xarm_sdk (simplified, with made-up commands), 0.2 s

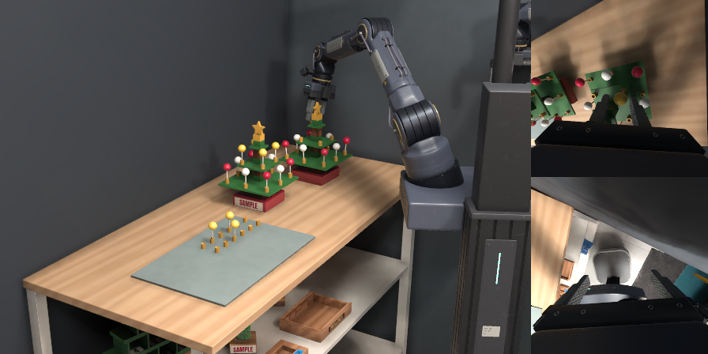R 358 -119 360, 0 0 -100, 0 -100 0, 110. L 520 498 198, -16 17 -97, 64 -73 -23, 37. Base. Camera -2098 464 962, 93 7 -35, 8 -100 0
right.set_servo_cartesian([358.3, -118.7, 360.0, 180.0, 0.1, 0.0])
right.set_gripper_position(850)
left.set_servo_cartesian([520.0, 497.6, 198.0, -166.6, 0.5, 41.1])
left.set_gripper_position(287)
base.move(0.0, 0.0, 0.0)

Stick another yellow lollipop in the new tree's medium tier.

right.set_servo_cartesian([358.3, -118.7, 360.0, 180.0, 0.0, 0.0])
left.set_servo_cartesian([513.7, 506.0, 239.9, -166.8, 0.2, 42.1])
